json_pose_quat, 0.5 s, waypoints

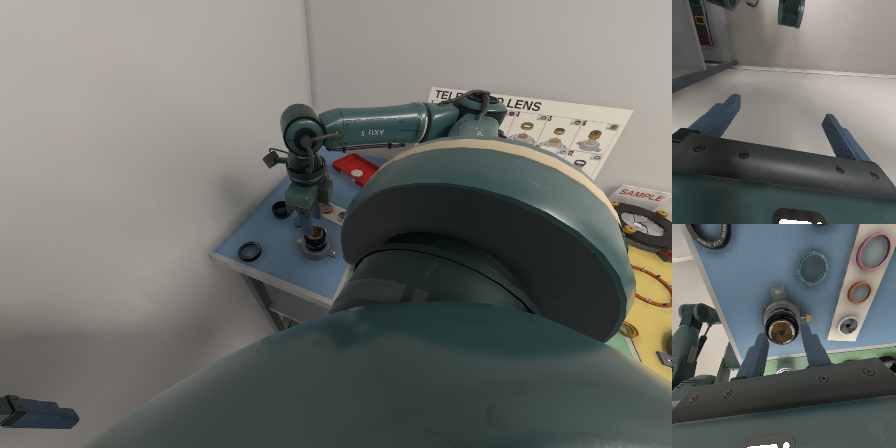R 299 -331 940, 0 0 -100, 26 -97 0, 43. L 347 152 958, 1 1 -100, 0 100 1, 110. Base. Head -58 47. Camera 72 -67 1304, 36 -58 -73, -85 -53 0
{"right": {"position": [0.299, -0.331, 0.940], "rotation": [0.001, 0.991, 0.130, -0.001], "gripper": 0.043}, "left": {"position": [0.347, 0.152, 0.958], "rotation": [0.003, 0.000, 1.000, 0.005], "gripper": 0.110}, "base": [0.000, 0.000, 0.000], "head": [-1.008, 0.821]}

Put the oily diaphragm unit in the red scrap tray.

{"right": {"position": [0.294, -0.328, 0.936], "rotation": [0.000, 0.996, 0.094, -0.003]}}
